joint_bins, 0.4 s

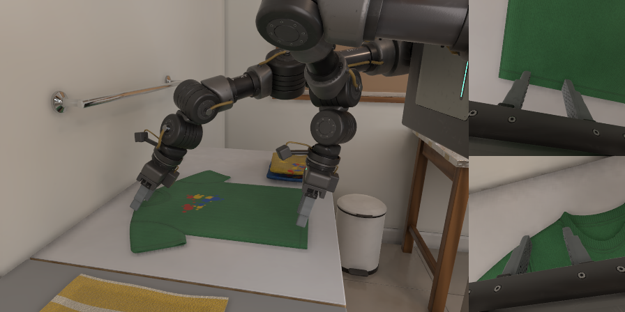R joints 83 -13 -116 25 -52 -6 -38, 770 -42 38, 53 -6 -85, -12 -99 0, 49. L joints 101 -11 -121 120 -63 -18 31, 384 3 40, 24 -3 -97, -12 -99 0, 50. Torso joints 652. Camera 471 714 384, 9 -95 -29, -100 -9 1

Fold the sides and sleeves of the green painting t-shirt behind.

115 113 116 90 136 145 117 114 113 129 126 122 122 117 124 116 129
